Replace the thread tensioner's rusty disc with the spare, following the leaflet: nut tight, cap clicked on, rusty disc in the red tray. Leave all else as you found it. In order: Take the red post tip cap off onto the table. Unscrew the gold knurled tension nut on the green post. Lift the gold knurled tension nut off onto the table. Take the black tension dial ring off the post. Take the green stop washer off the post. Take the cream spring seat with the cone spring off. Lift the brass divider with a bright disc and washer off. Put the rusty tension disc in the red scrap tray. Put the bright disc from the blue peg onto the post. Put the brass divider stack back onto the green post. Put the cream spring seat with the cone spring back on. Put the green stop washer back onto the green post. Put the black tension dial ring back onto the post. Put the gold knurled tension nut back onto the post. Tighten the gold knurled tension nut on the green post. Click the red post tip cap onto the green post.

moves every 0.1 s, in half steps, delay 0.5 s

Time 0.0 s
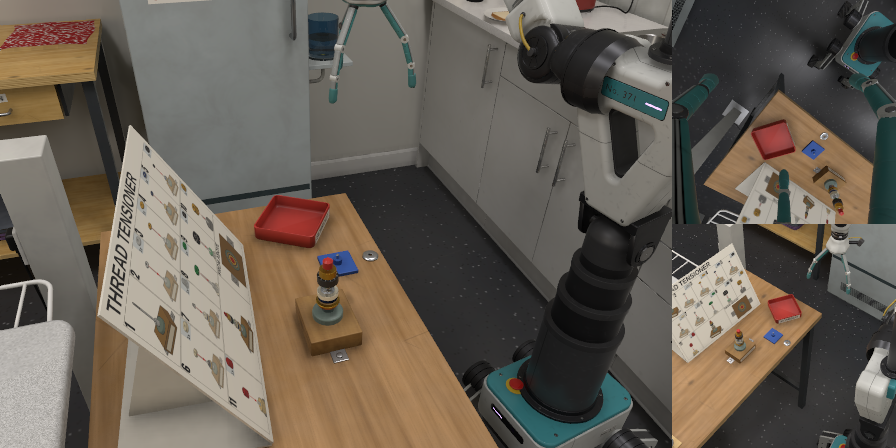C536 R511598506500600500544500410175t500404700i583548700m417548700e572522571

R503498499
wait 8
R503496497
R499492487t500506500i495497500m505497500
R493486475t500512500i490494500m510494500
R486478460t500512500i490494500m510494500
R482474449t500511500i491495500m509495500
R483474448t500511500i490495500m510495500
R486480455t500511500i491495500m509495500
R492486471t500511500i491495500m509495500
Rt500511500i491494500m509494500
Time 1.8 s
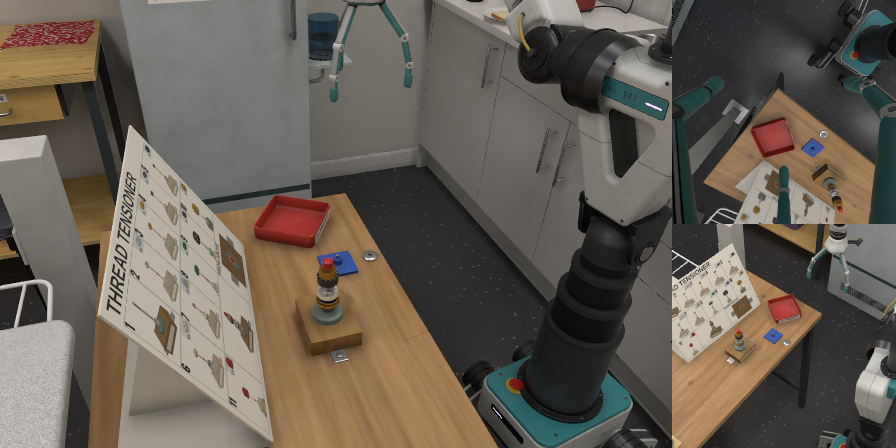C536 R510596502500600500545500410154t500417700i572541700m428542700e571520568

Rt500511500i491494500m509494500
Rt500511500i490494500m510494500
Rt500511500i490495500m510495500
Rt500511500i490495500m510495500
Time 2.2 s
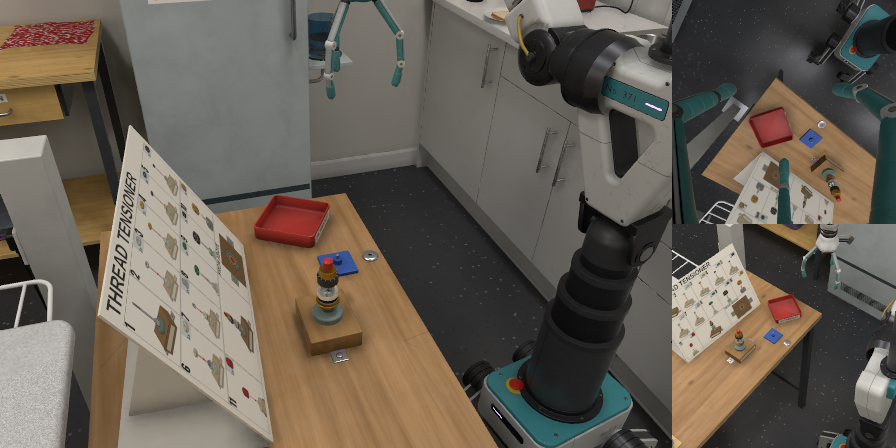C536 R507594495500600500544500410125t500432700i560535700m440535700e567515561

Rt500512500i490494500m510494500
Rt500512491i490494497m510494497
R504494500t500512480i490494487m510494487
Rt500512470i490494477m510494477
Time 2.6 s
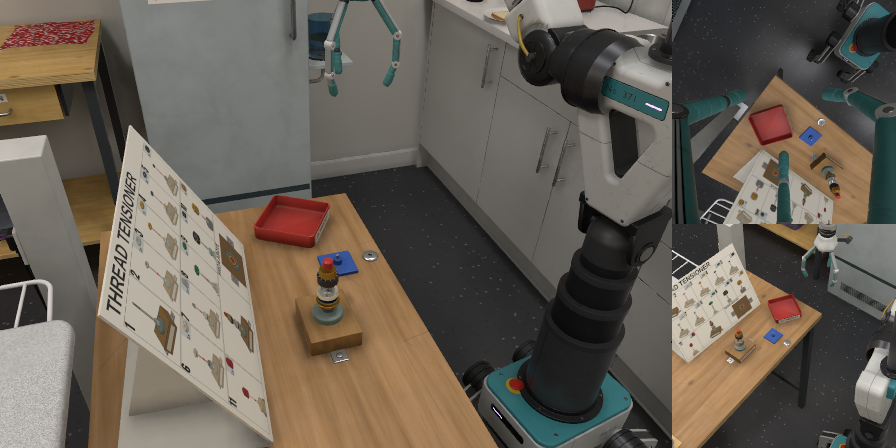C536 R507593495500600500544500410096t500447700i548528700m452528700e567515561

Rt500511479i490494473m510494473
Rt500511490i491495482m509495482
Rt500510498i492495492m508495492
Rt500506499i493496498m507496498
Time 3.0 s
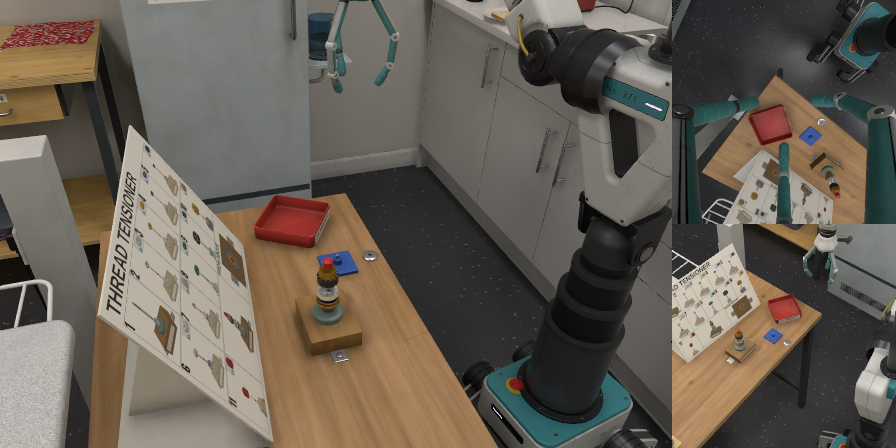C536 R507593495500600500545500410061t500464684i533519691m467519691e567515561

Rt500501499i499500499m501499499
Rt500506497i493496497m507496497
Rt500501500i499499500m501499500
R504496502497502501500
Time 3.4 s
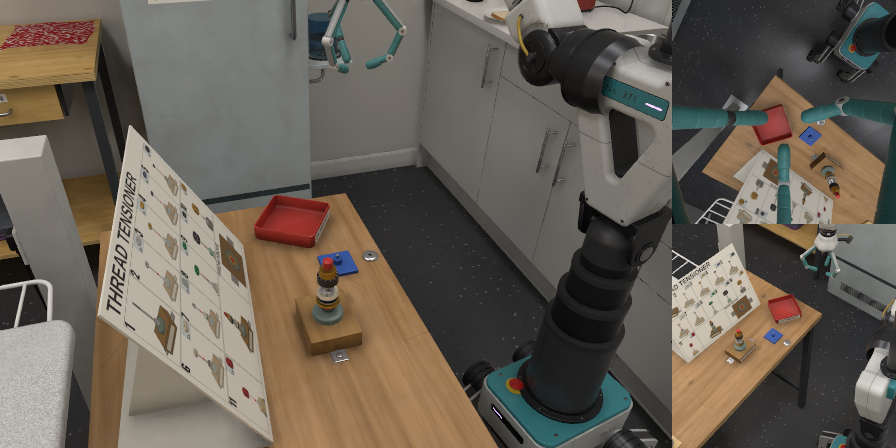C536 R507593495500600500544500410036t500477668i522513668m478513668e567515561

R503494508496504500500
R500494515494506500500
R500492522491510501500e505532536
R498492527487512499500e506544548
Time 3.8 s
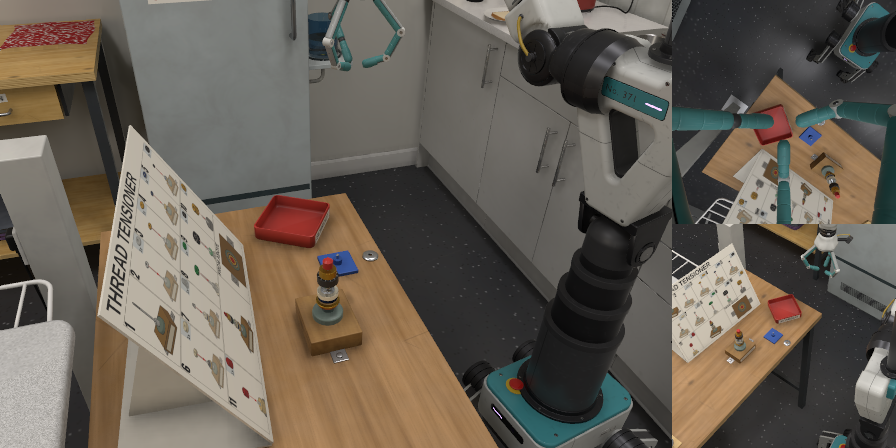C536 R507593495500600500544500410024t500482667i516509667m484509667e567515561

R498492532485514500500e507554557
R496494535481516499500e507564561
R496498535479518498500e507574563
R497502533476518495500e503586566
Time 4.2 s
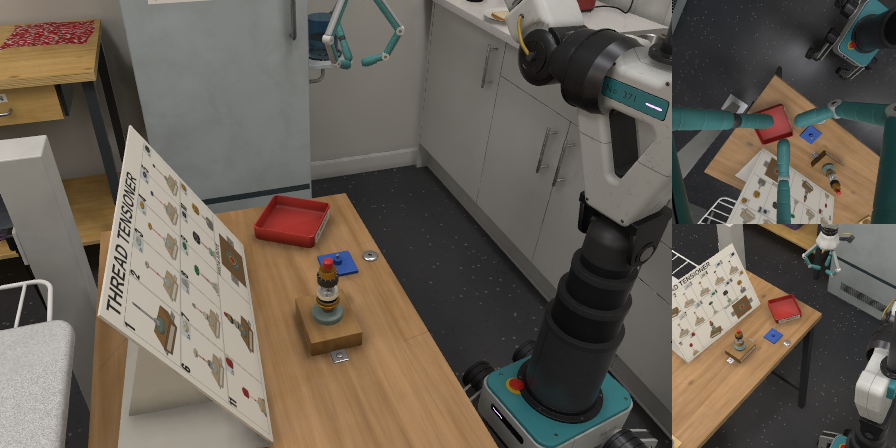C536 R507592497500600497542497409027t500481667i517510667m483510667e568517565

R498506532474518494500e500596565
R498510527473516493500e494608562
R496514520471514491500e485616557
R494520509470512490500e476626548
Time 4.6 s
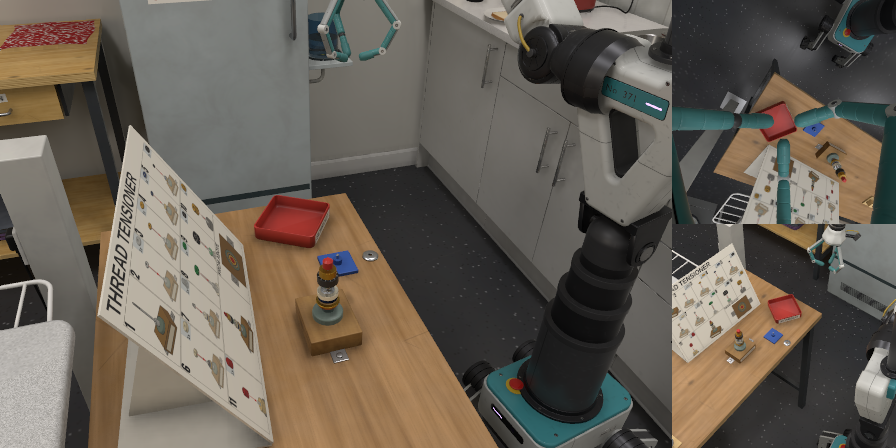C536 R506592503500599485532486406027t500481667i517510667m483510667e570526574

R493522495469510487500e464636539
R493524480469506485500e453638526
R493524465470502483500e442638511
R491522447472496484500e428634492
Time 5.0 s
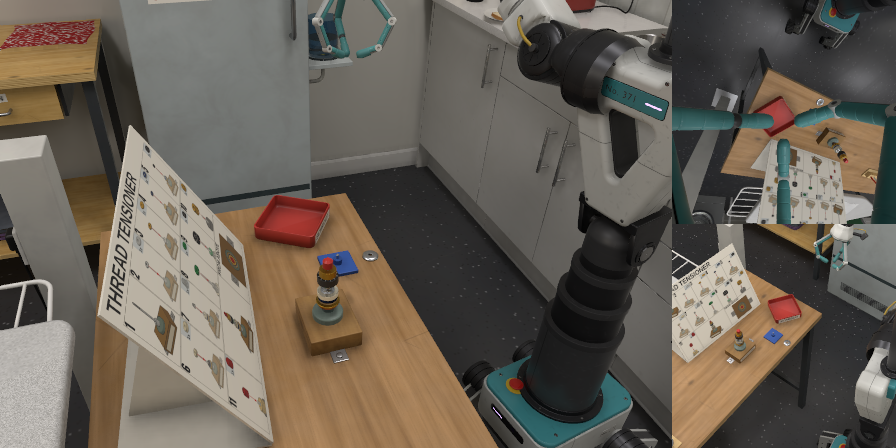C536 R505593506501596471524471407027t500481667i517510667m483510667e570543584

R495518429474492483500
R495510412478488485500e405616457
R499504398482484486500e399598439
R501496386486478488500e394578422
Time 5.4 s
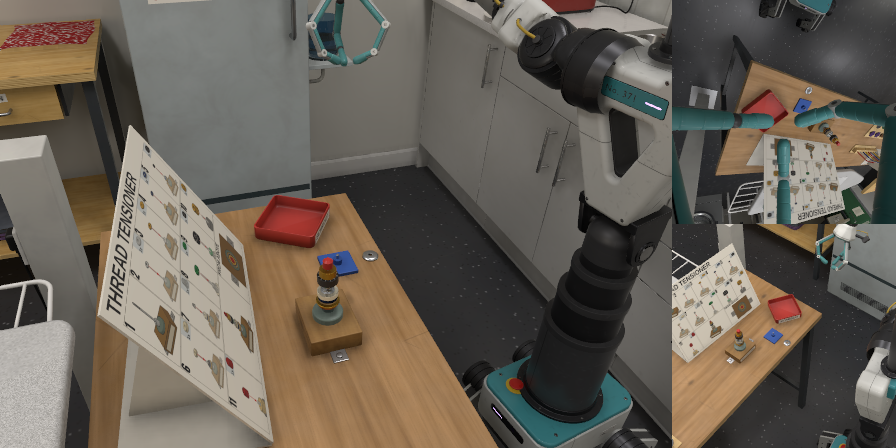C536 R504597502508587452516451414027t500481667i517510667m483510667e563564589

R502494373490474492500e391558408
R496500362496472494500e390540394
R493510353501472498500e394520385
R489520347506470502500e399504377
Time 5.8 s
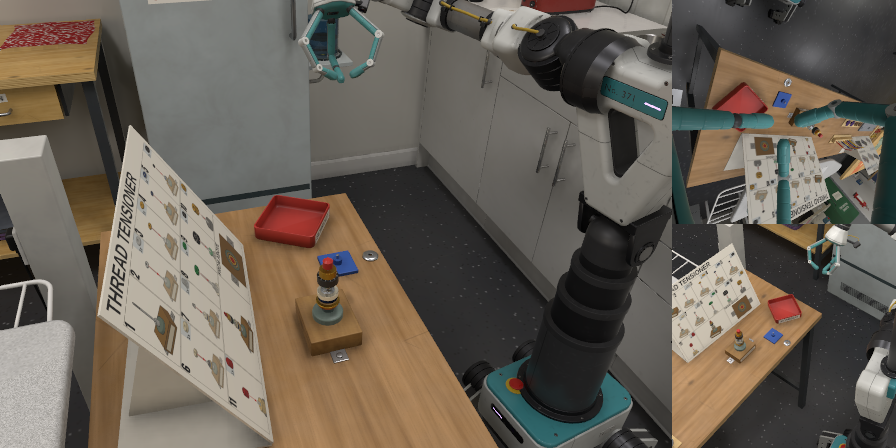C536 R503599488519579442517439422027t500481667i517510667m483510667e548585583

R491526343510470506500e407486369
R494528344516470513500e418472367
R501528349519472516500e428454365
R504524357521474522500e442444368
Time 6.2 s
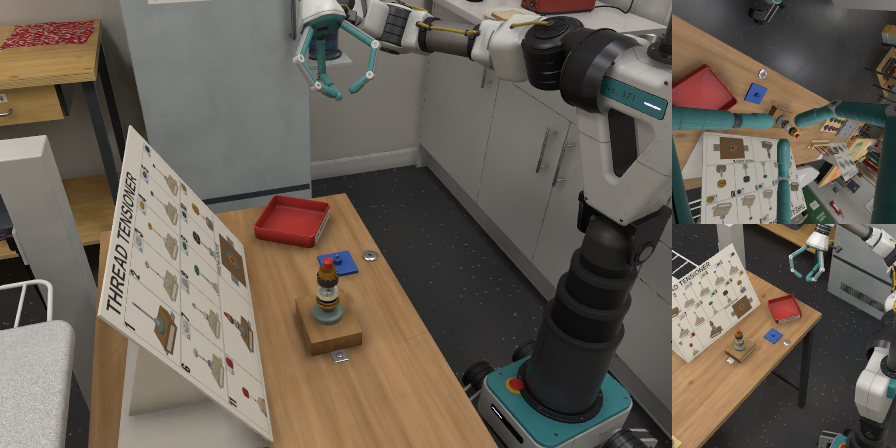C536 R503600466531577445526437427027t500481667i517510667m483510667e529593566

R506522369525476523500e453434371
R509516383525476528500e466428378
R507514397527480528500e476424384
R507510410527482530500e487424395
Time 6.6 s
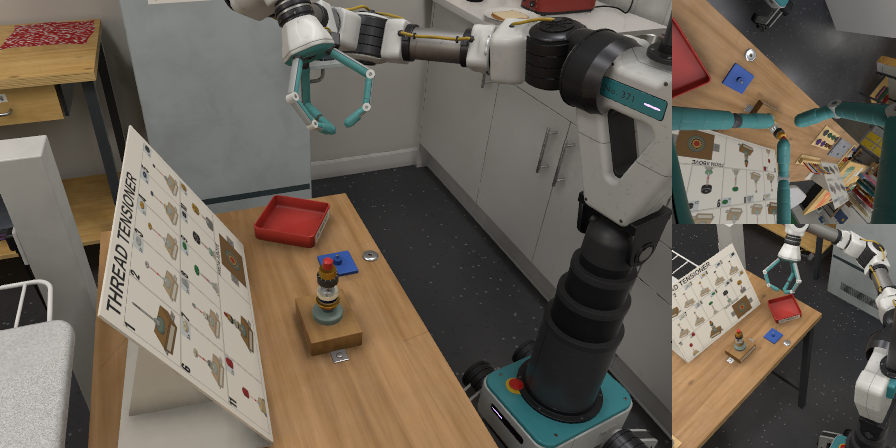C536 R502605441535584458543446428027t500481667i517510667m483510667e514589543

R503506424525484530500e495424405
R500504435524486531500e502426415
R499500445521488528500e507434421
R495498455519492527500e510440433
